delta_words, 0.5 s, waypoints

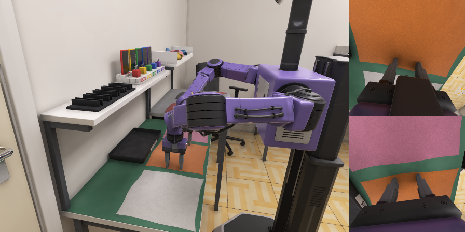R 58 521 996, 0 100 0, 98 0 -21, 48. L 9 521 786, 0 100 0, 98 0 -20, 48. Base. Camera 1254, 1 35 94, 100 -2 0

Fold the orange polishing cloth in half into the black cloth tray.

R right 1 down 5 close 7 L down 5 close 7 B500500500
